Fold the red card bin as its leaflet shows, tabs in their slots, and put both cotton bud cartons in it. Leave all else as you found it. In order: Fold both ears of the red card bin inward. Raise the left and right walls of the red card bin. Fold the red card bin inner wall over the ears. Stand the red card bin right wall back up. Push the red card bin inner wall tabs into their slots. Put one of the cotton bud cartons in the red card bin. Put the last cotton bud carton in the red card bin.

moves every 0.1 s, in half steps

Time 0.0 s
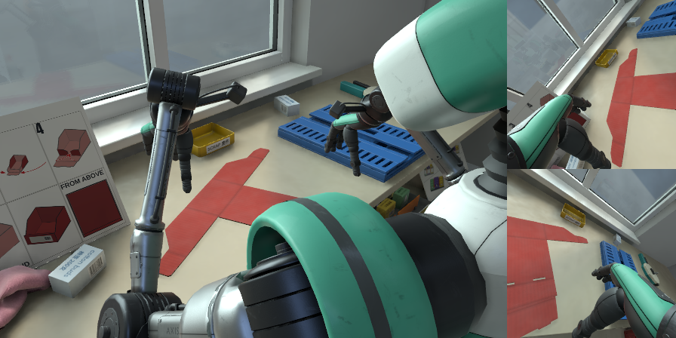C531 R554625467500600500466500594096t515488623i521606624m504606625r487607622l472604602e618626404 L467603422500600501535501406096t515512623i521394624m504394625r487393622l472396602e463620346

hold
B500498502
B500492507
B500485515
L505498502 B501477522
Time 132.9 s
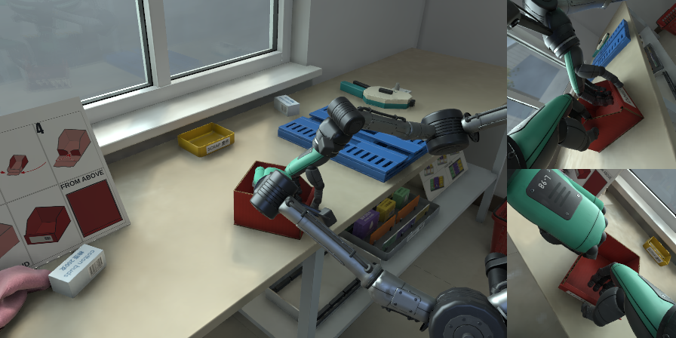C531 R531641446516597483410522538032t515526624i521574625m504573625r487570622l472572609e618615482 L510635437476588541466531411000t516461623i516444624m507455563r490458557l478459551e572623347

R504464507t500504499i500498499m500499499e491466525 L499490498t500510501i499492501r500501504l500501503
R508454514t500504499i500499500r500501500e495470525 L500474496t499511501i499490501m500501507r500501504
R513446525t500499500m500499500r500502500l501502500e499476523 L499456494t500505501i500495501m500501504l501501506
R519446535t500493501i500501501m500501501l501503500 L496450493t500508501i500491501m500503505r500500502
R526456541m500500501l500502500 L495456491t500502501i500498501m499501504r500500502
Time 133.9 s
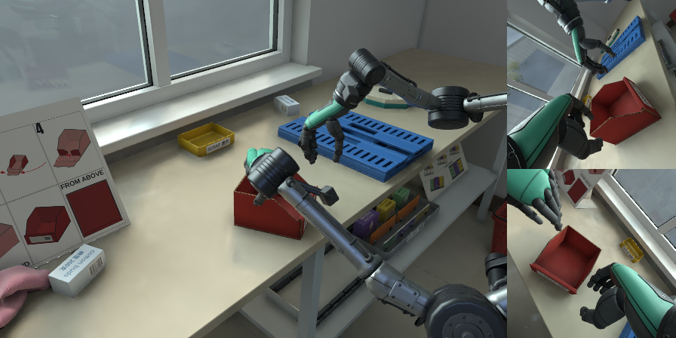C531 R544622467516598489409519536039t515520624i521574626m504574625r487575622l472577609e626607500 L505622432472588539475533409023t515480624i515426626m506457574r490459564l478461559e569619344

R559488582513490500500t500499500i500501500m500501500r500501500l500501500 L473492483504470500500t500501500i499500500r500501501
R562490587514488501500t500496500i500503500m500503500r500504500l500503500e573488556 L470494482504468500500t500506500i500495500r500501501
R564492591516488500500t500499500i500501500r500502500l500501500e581482554 L468496483504466500500t500501500i500500499
R564492591516488500500t500496500i500503500m500504500r500503500l500503500 L466494484504464500500t500506500i500495500
R566492590516488500500t500499500i500501500m500501500r500501500l500501500 L466494484504464500500t500501500i500499500
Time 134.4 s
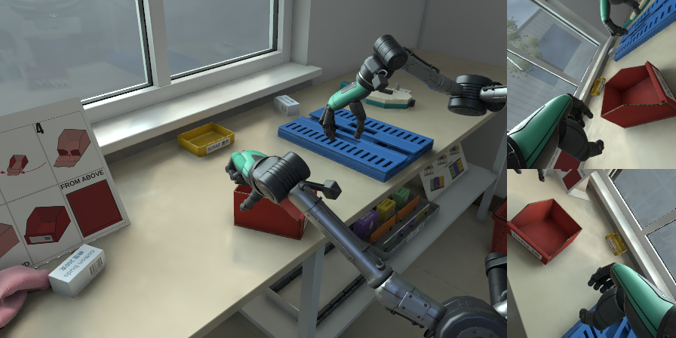C531 R559620489516599503405514529045t515517624i521577625m504577625r487578622l472579609e647604514 L497620428463586534501537407029t515484624i515423625m506456574r490460566l479461559e571621341

R566494590516488500500t500497500i500503500m500503500r500503500l500503500 L468498483504466500500t500506500i500494500
R563494589516490500500t500499500i500501500m500501500r500501500l500501500 L468498483504466500500t500501500i500499500
R561496585515490499500t500496500i500504500m500503500r500503500l500503500 L471500484504468500500t500506500i500494500
R559496582513490500500t500499500i500501500m500501500r500501500l500501500 L474502485504472500500t500501500i500499500
R557496578512492501500t500496500i500504500m500503500r500504500l500503500 L474500485504472500500t500506500i500494500
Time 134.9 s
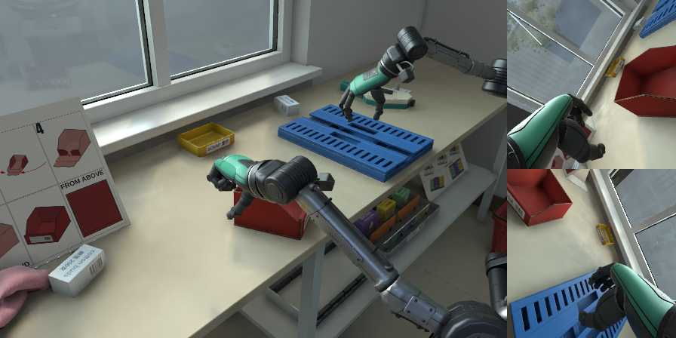C531 R577618515513597520402509520053t514513624i521581625m504581625r487581622l472583609e673595522 L488619423454586524531541414039t515490624i515416626m506456574r490460566l479461559e573624341

R557496578512492501500t501499500i500501500m500501500r500501500l500501500 L472500485502472499500t500502500i500499500
R556496579512490501500t501496500i500503500m500503500r500503500l500503500 L472502485502472499500t500506500i500494500
R556496579513490502500t500499500i500501500m500501500r500501500l500501500 L475504486503474501500t500503500i500498500
R557496578513492502500t500497500i500503500m500504500r500504500l501502500e577376475 L475506486504474500500t500506500i500493500
R557496578512492501500t500499500i500501500m500501500r500501500e557390467 L474506485504472500500i500496500
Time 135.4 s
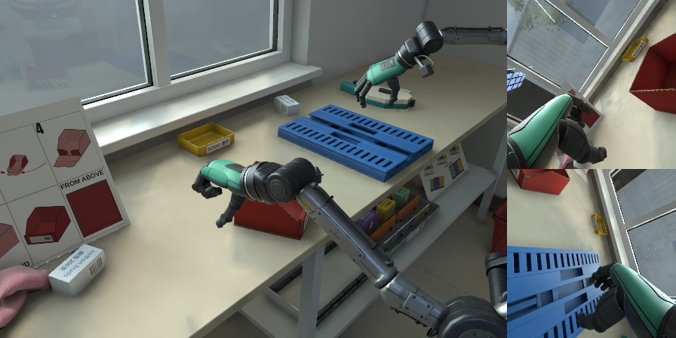C531 R593617537510594533401506512059t515510624i521584625m504584625r487584622l472586609e696568519 L480620419450585515552543426047t515496625i515411626m506456574r490460566l479461559e574625344

R557496581513492502500t500497500i500503500m500503500r500503500e547416464 L472506485502472499500t500506500i500494500
R556500579513492502500t500499500i500501500m500500501r501500500l500501500 L473508487502474499500t500505500i500495500
R556498579513492502500t500496500i500504500m500504500r500503500 L473508487503474501500t500507500i500494500
R556498579512492501500t500499500i500501500m500501500r500501500l500501500 L474508485503472501500t500506500i500495500
R557500578512492501500t500496500i500504500m500504500r500504500l500504499 L474508485503472501500t500506499i500495499
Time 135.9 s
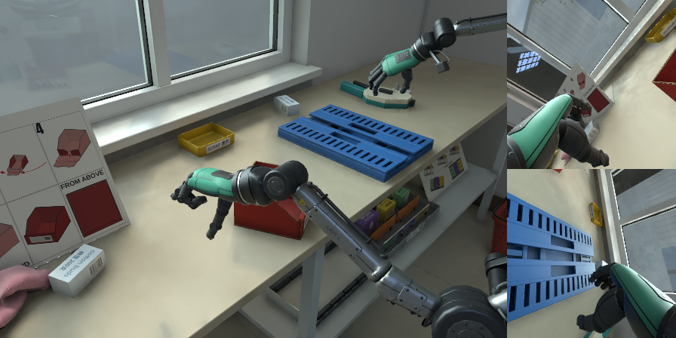C531 R608616558506590544400504505066t515507624i521587625m504587625r487587622l473588609e706552511 L472622415448585505569545443062t515506625i515401626m506456574r490460566l479461559e574626350

R555500577513490500500 L473510487502474499500t500507498i500494498
R539500556509494500500i500502500 L482508492502482499500
R517500523504498500500
R504498503
hold
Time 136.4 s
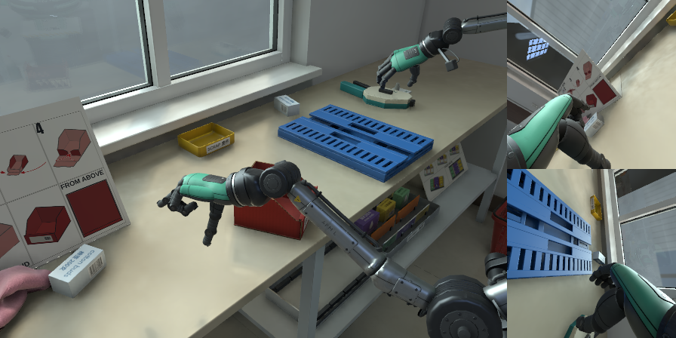C531 R616616570503587550400504501071t515504624i521590625m504590625r488590622l473592608e709551509 L468624413449586500576545454070t515512623i515399625m506456574r490460566l479461559e574626354

L500500500
hold
hold
R502500499
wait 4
Li501496498m500500501
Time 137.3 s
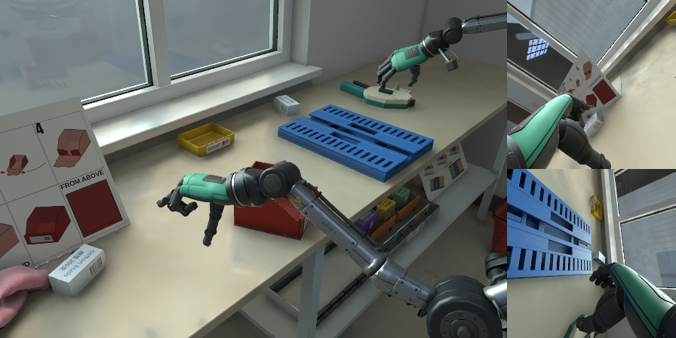C531 R616616570504586550400504501071t515504624i521590625m504590625r488590622l473592608e709551508 L468624413448586500576546453070t515512623i515399625m506456574r490460566l479461559e574626354

Li502496499m500499514r500500504l500501501
Li504496499m499489534r499500526l501503516
Li505496499m498458546r496469552l499489540
Lm498445535r496442550l493455546
Lm499455516r499441528l492434525
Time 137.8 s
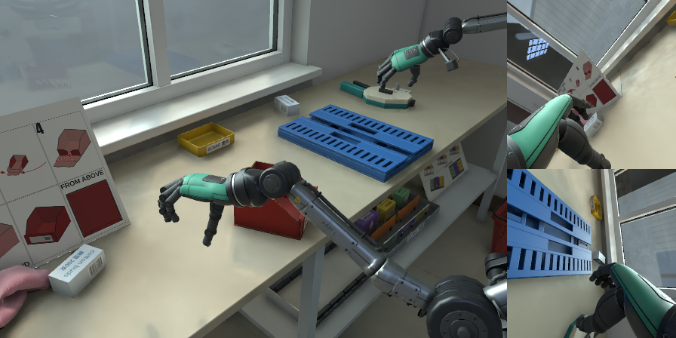C531 R616616570504586550400504501071t515504624i521590625m504590625r488590622l473592608e709551508 L468624413449586500576545453093t515512623i520397625m504412625r486421623l475436608e574626354

Lm500474502r501465505l495451504
Lm500488500r501482498l499475493
Ll500491496
hold
hold
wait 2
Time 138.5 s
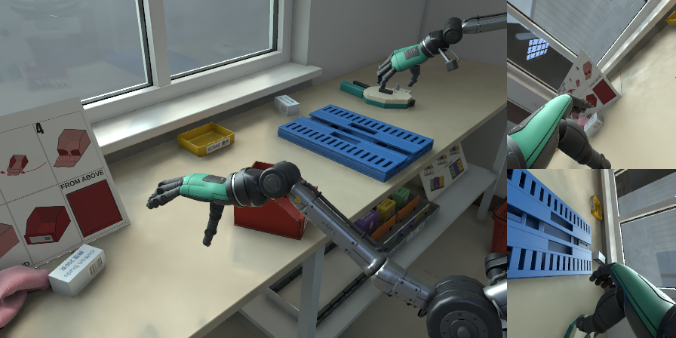C531 R616616570504586550400504501071t515504624i521590625m504590625r488590622l473592608e709551508 L468624413448586500576546453096t515512623i521396625m504394625r488393622l472397603e574626354

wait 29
B502501500
B508505500
L497500499500498500500 B516510500
B523514500
B529518500
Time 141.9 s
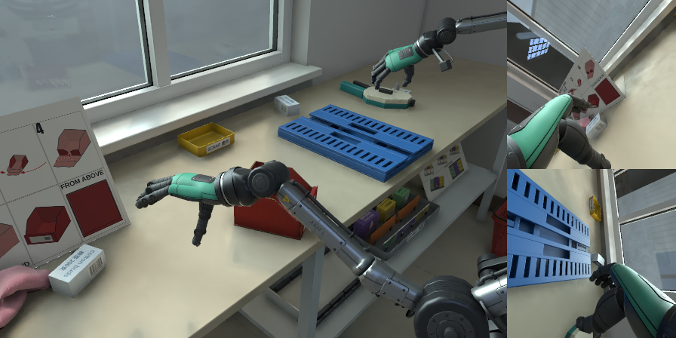C531 R609616569503586550400504501071t515504624i521590625m504590625r488590622l473592608e702551507 L462623412448586499576546454096t515512623i521396625m504394625r488393622l472397603e567626353

L497504499 B534521499
L500500500 B536522499
B536522500
B534521500
B531519500
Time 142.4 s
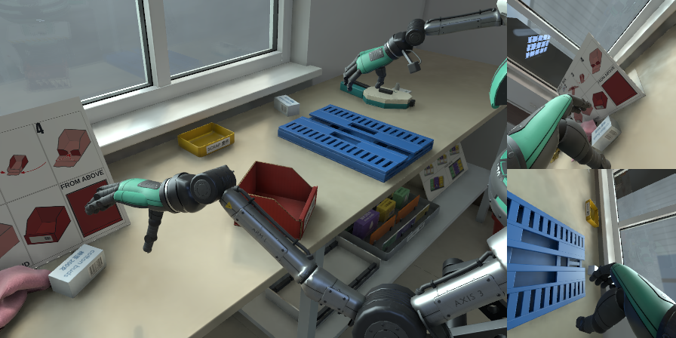C531 R587616566504586550400504501071t515504624i521590625m504590625r488590622l473592608e681551504 L439624409449586500576546454096t515512623i521396625m504394625r488393622l472397603e546626350

B526516500
B520512500
B512507499
hold
hold
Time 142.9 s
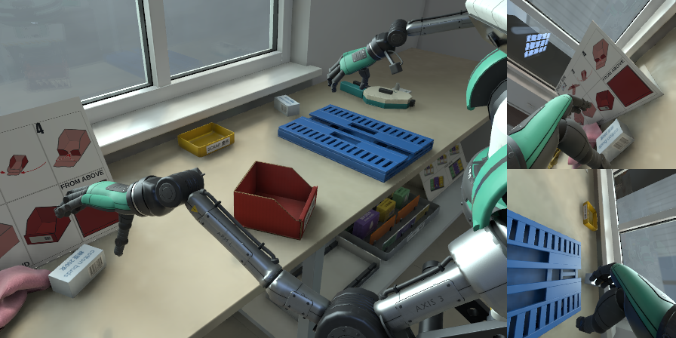C531 R577616564504586550400504501071t515504624i521590625m504590625r488590622l473592608e671551503 L429624408449586500576545454096t515512623i521396625m504394625r488393622l472397603e535626349

hold
hold
hold
hold
hold
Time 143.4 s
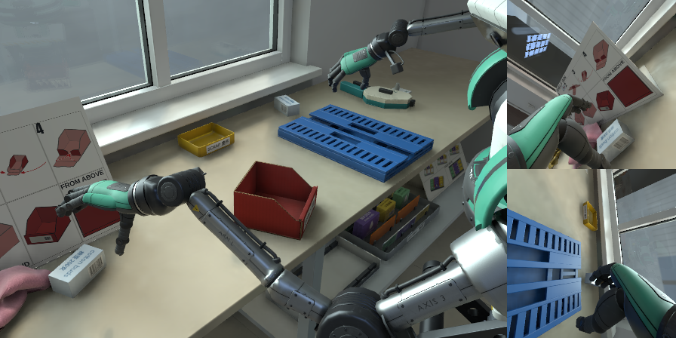C531 R577616564504586550400504501071t515504624i521590625m504590625r488590622l473592608e671551503 L429624408449586500576545454096t515512623i521396625m504394625r488393622l472397603e535626349

hold
hold
hold
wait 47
L493502499500498500500t500497501i500501500m500503500r500503500l500501501
L485504501500496500500t500494502i500503501l500502501
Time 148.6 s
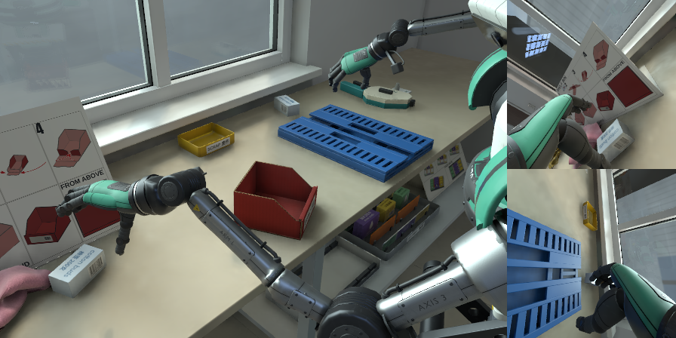C531 R578616564504586550400504501071t515504624i521590625m504590625r488590622l473592608e671551503 L429624407448586499576546454096t515512623i521397625m504394625r488394622l472397603e535626349

L482506500500496500500m500505500r500504500l500503502
L482508500500496500500t500493502i501498500m500499500r500505500l500503502
L482512500t500494501i500499500m500499500
L484514500500498500500t500496500i500502500m500504500l500501500
L484520500500498500500i500504500m500505500r500504500l500503502
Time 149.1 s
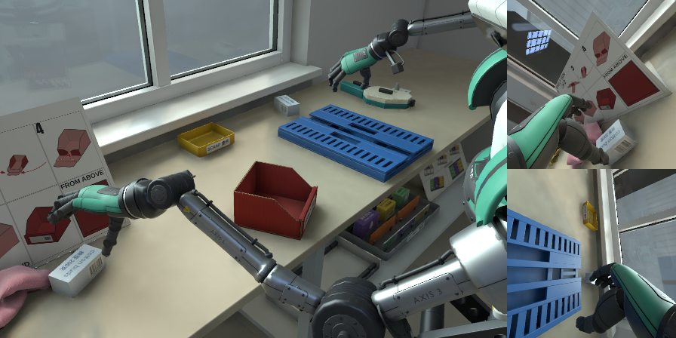C531 R578616565504586550400504501071t515504624i521590625m504590625r488590622l473592608e671551503 L424627408449586498578545457089t515502625i521399626m504397625r488400622l473402606e534623352

L485522501t500499499i500504499m500506500r500504500l500505502
L485524501500498500500t500497500i500504499m500505500r500504500
L486526499t500496500i500504498m500507500r500504500l500502501
L486532499t500496500i500502499m500505500r500504500l500503501e495496496
L486538499t500496500i500503500m500505500r500504500l500505502e492494489
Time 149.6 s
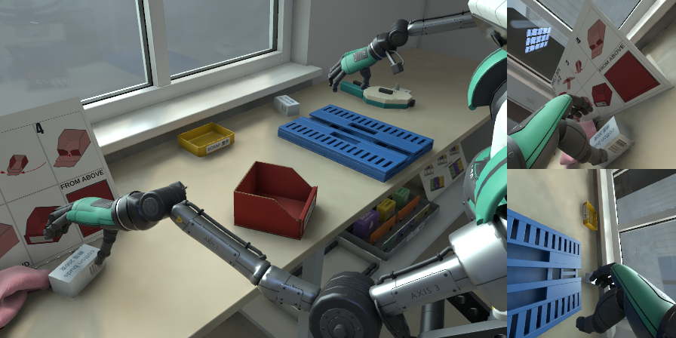C531 R578616565504586550400504501071t515504624i521590625m504590625r488590622l473592608e671551503 L420634408449586497578545457076t515498625i521408625m504407625r488407622l472407608e533622353

L490542498t500497500i500505500m500505500r500504500e498498492
L497542499t500496500m500505500r500504500l500504501e504504498
L500536500i500504500m500505500r500504500
L502530499t500497500i500503500m500504500r500504500
L502516499t500501500i500501500m500501500r500504500
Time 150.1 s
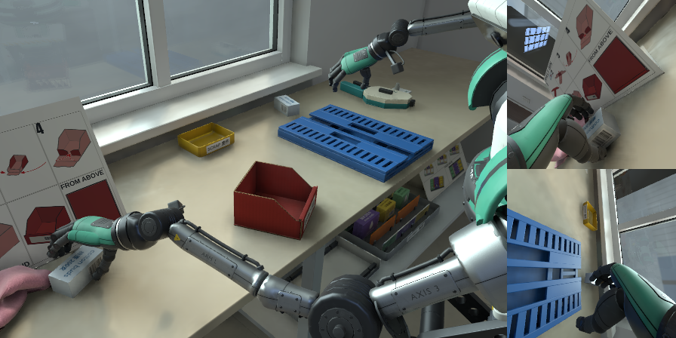C531 R578616565504586550400504501071t515504624i521590625m504590625r488590622l473592608e671551503 L418644408449586497578545458064t514493625i521414626m504414625r488413622l473413610e533623352

Lt501497500i500502500m500501500
Lt501497500i500503500m500501500
Lr500505500l500505500
Lt501497500i500503500m500502500r500506500l500507500
L498504501t501497500i500503500m500503500r500507500l500506500
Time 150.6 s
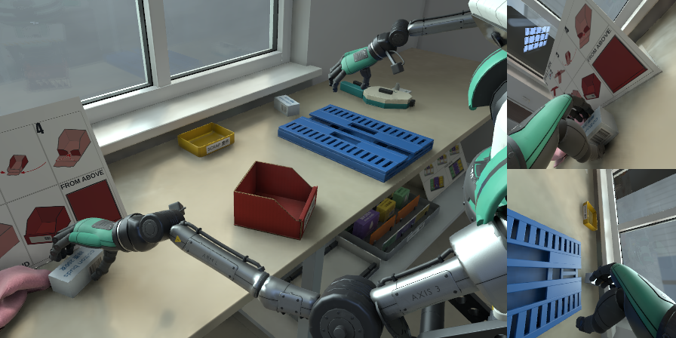C531 R578616564504586550400504501071t515504624i521590625m504590625r488590622l473592608e671551503 L419645408449586497579545458057t514489624i521418625m504416625r488419622l473418610e533623352

Lm500503500l500503500
Lt501497500i500503500m500503500r500503500l500502500
Lt501497500m500503500r500503500l500503500
Lt501497500i500503500
Lt501496500i500503500m500503500r500503500l500503500
Li500503500
Lt501496500i500503500
Lt501496500i500504500m500503500r500502500l500502500
Lr500502500
L500498500t501496499r500503500
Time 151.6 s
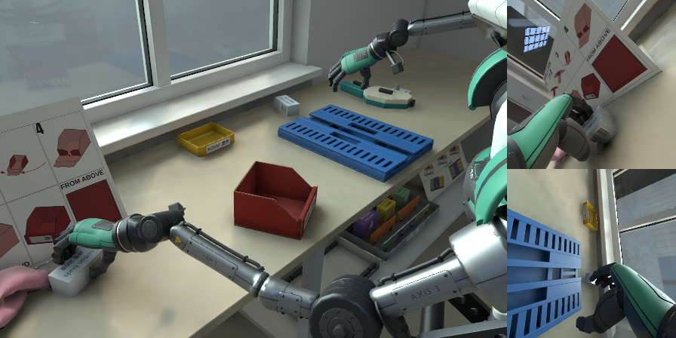C531 R578616565504586550400504501071t515504624i521590625m504590625r488590622l473592608e671551503 L418645408449586497578545458047t514485624i520423626m504422626r488426622l472426610e533623353

L502482499t501495499i500504499m500503499l500502500
L503460501
L506446503
L510446506t500495500
L514454509
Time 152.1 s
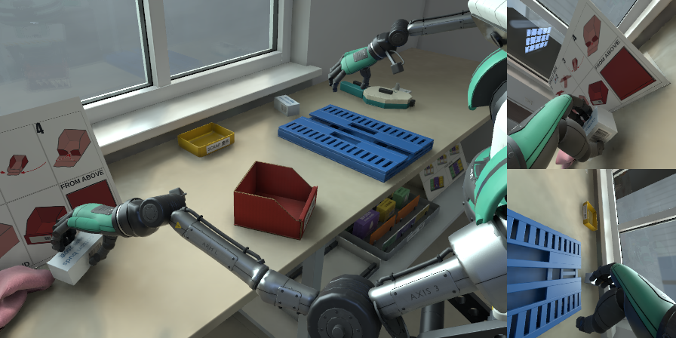C531 R578616565504586550400504501071t515504624i521590625m504590625r488590622l473592608e671551503 L420636408449586497578545458045t515484624i520425625m504424625r488429622l472428610e532622352

L520458512
L533460519r500501500
L548462527
L566462535m500502500
L578462540500502500500e517518498
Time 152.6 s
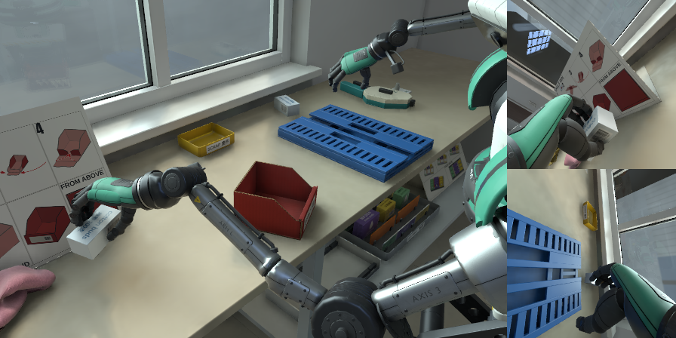C531 R578616564504586550400504501071t515504624i521590625m504590625r488590622l473592608e671551503 L431625414449586497578545458045t515484624i520425625m504424625r488430622l472428610e535625353

L585466545e510512488
L592470549500502500500i500503500e512512496
L595474551e514512504
L595476551499504498500e505504502
L591482547t500494500r500501500l500501500e506504506
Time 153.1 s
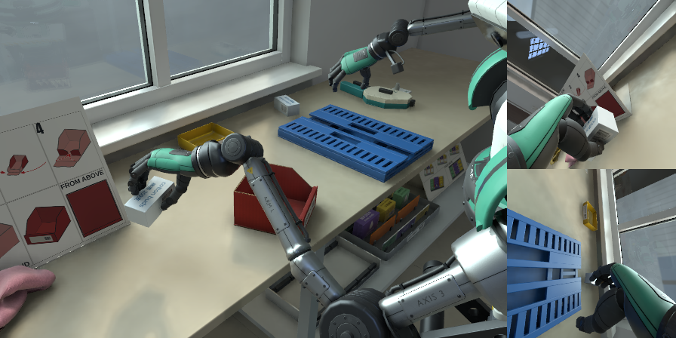C531 R578616565504586550400504501071t515504624i521590625m504590625r488590622l473592608e671551503 L455618427448585499577546456045t515484624i520425625m504424625r488430622l472428610e538628352

L584488544e498498505
L579494542500502500500m500502500e498498505
L573496538t500494499m500503500e498496508
L569500536499502498500l500501500e494492510
L566498535i500503500r500501500e490488510
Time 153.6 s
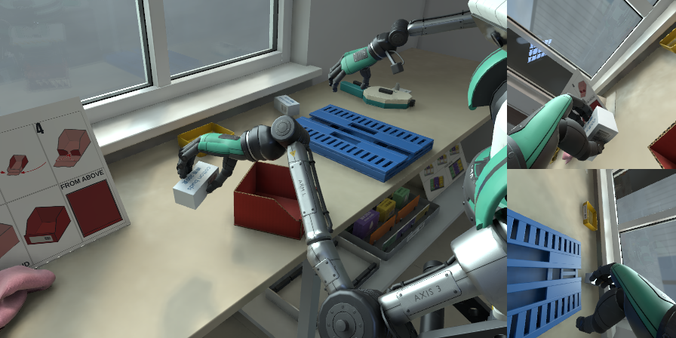C531 R578616565504586550400504501071t515504624i521590625m504590625r488590622l473592608e671551503 L476616437448585499576546454044t515484625i520425625m504425626r488430622l472429610e537627353

L564498536500502500500e488486511
L564500536e496492518
L563500534499502498500
L563500532
L563502532500502500500
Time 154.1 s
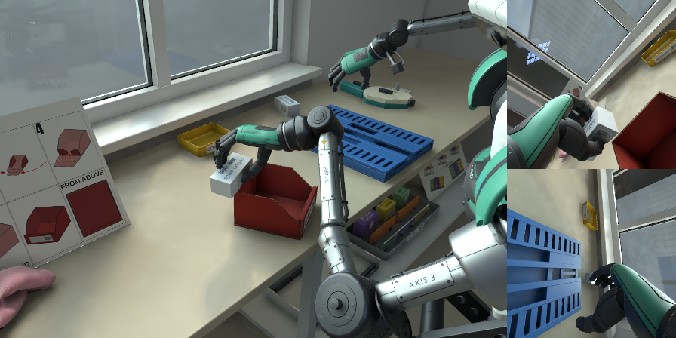C531 R578616565504586550400504501071t515504624i521590625m504590625r488590622l473592608e671551503 L493617447448586500576545453043t515484625i520426625m504425626r488431622l472429610e538626359

L562502531500502500500
L559502530
L559504530
L559506530500502500500
L556504529
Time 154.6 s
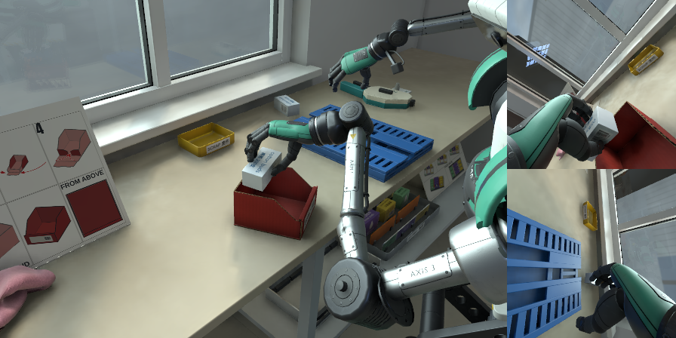C531 R578616565504586550400504501071t515504624i521590625m504590625r488590622l473592608e671551503 L509618455448586500575546452043t515484625i520426625m504425626r488431622l472429610e543628368

L537502519
hold
hold
hold
L500500500
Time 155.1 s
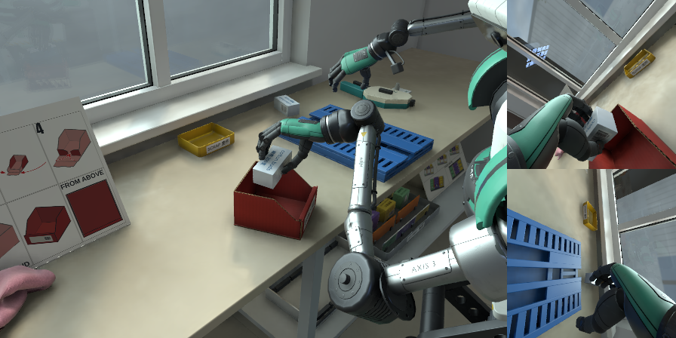C531 R578616564504586550400504501071t515504624i521590625m504590625r488590622l473592608e671551503 L514618457448586501575546452043t515484624i520426625m504425626r488431622l472429610e545628370

hold
L500500500
L497518499500496500500e500502496
L495544498500490500500e506506494
L493556499500488500500e511512494
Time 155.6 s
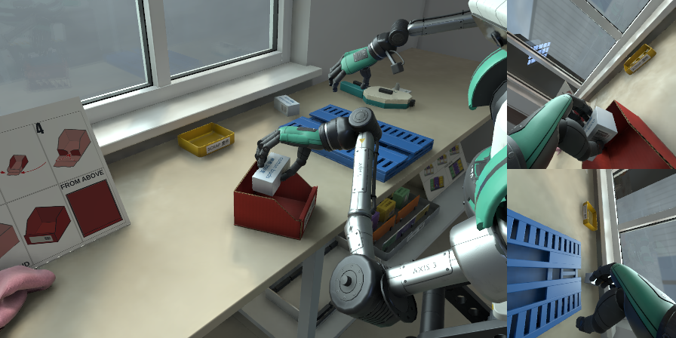C531 R578616564504586550400504501071t515504624i521590625m504590625r488590622l473592608e671551503 L513623457448586499577546455043t515484624i520426625m504425626r488431622l472429610e545629370

L494552501500488500500e512512498
L494546501500492500500
L494542501500496500500
L493540499
L492534502
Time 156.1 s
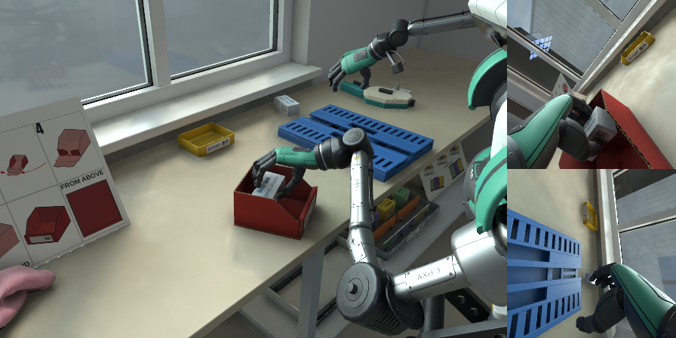C531 R578616565504586550400504501071t515504624i521590625m504590625r488590622l473592608e671551503 L511637457449586495579546460043t515484624i520426625m504425626r488431622l472429610e548632368

L490530503
L491528505
L492524502
L496518500
L497514499
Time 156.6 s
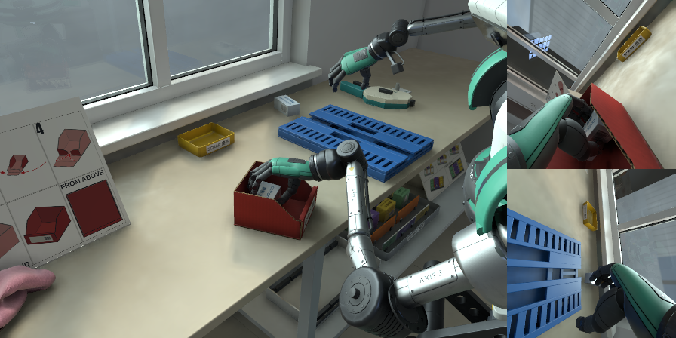C531 R578616565504586550400504501071t515504624i521590625m504590625r488590622l473592608e671551503 L509643458449586495579546460043t515484624i520426625m504425626r488431622l472429610e549633367

L498512501
hold
L500502500
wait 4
L499502498
hold
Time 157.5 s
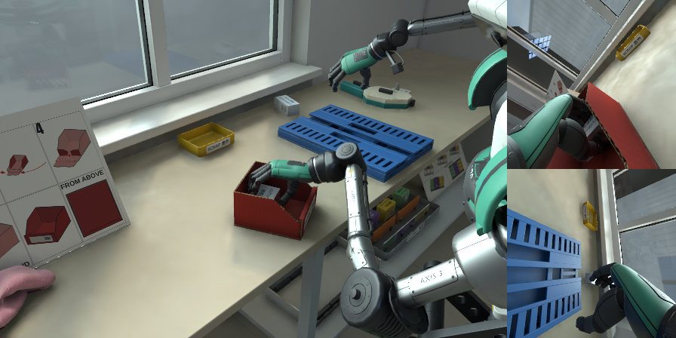C531 R578616565504586550400504501071t515504624i521590625m504590625r488590622l473592608e671551503 L509645458448586495579546460043t515483624i520426625m504425626r488431622l472429610e549633367

hold
hold
hold
Lt500497500i501500500m500500499r499496500l500496500
Lt500501500i500496500m500496500r499491500l500491500
Lt500503500i500494500m500495500r500489500l501489500
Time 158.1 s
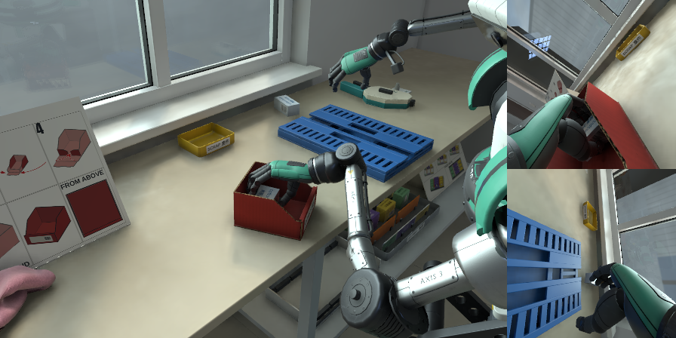C531 R578616565504586550400504501071t515504624i521590625m504590625r488590622l473592608e671551503 L509645458449586495579545460047t515484625i521423626m504422626r487425622l472423610e549633366

Lt500503500m500496500r500491499
hold
Lm500498500r500499500
hold
L500496500m500499500
L502488499
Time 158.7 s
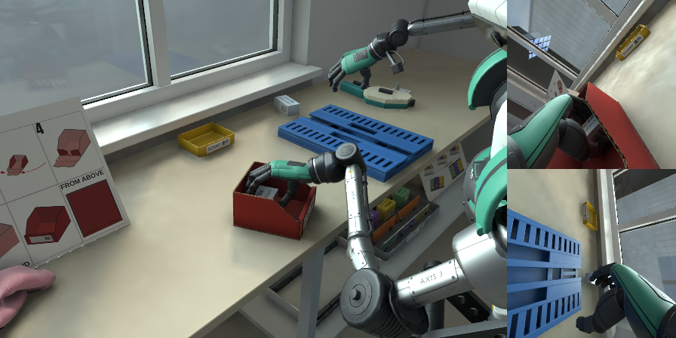C531 R578616565504586550400504501071t515504624i521590625m504590625r488590622l473592608e671551503 L509644458449586495579546460053t515487625i521419626m504419625r487419622l473418610e549633366

L504478498
L504470498e492490506
L505464497m500501500e490490507
L508460498e492490511
L511454499m500500499r500499500l500499500e494490514
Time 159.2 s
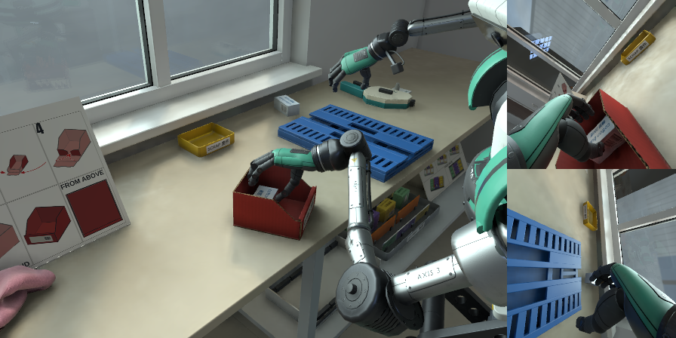C531 R578616564504586550400504501071t515504624i521590625m504590625r488590622l473592608e671551503 L511635458449586495579546460053t515487625i521419626m504420625r487419622l473418610e548631368

L514440497m500499500e493486517
L518434495t500501500i500499500e492486520
L517438493500498500500e483478518
L513448491l500499500e473472512
L509462486e479478502
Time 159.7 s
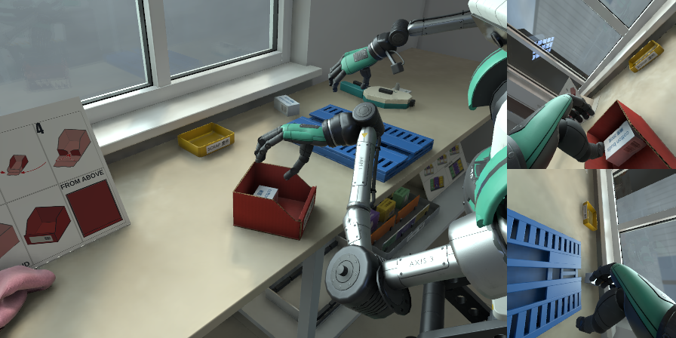C531 R578616565504586550400504501071t515504624i521590625m504590625r488590622l473592608e671551503 L514621456448586495580546460054t515488625i521419625m504418625r487418622l473417610e544626372

L503474480t500501500i500499500m500499500r500499500e487492493
L499478476501500497500
L496480471503502496500t500501500r500499500l500499500
L490482464503502496500
L487484459502502495500t500501500i500499500m500499500r500499500
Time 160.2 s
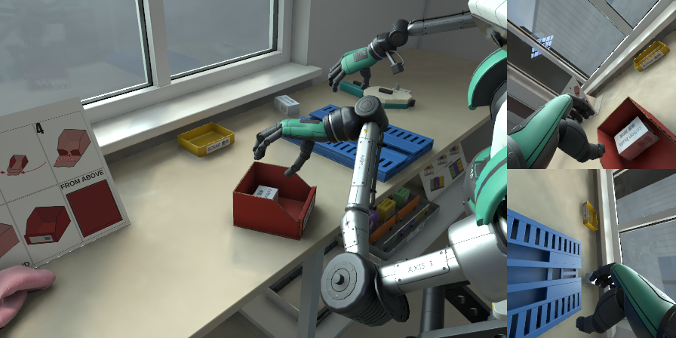C531 R578616565504586550400504501071t515504624i521590625m504590625r488590622l473592608e671551503 L513615448451587497580544460056t515488625i521418625m504418625r487417622l473415610e541626368

L483484455503502494500
L477486449503502494500t500502500i500499500m500499500r500499500l500499500
L474486443503502494500t500501500i500499500r500499500
L470486439505502493500t500501500i500499500m500499500r500499500e489504445
L465488435506502490500e490504439
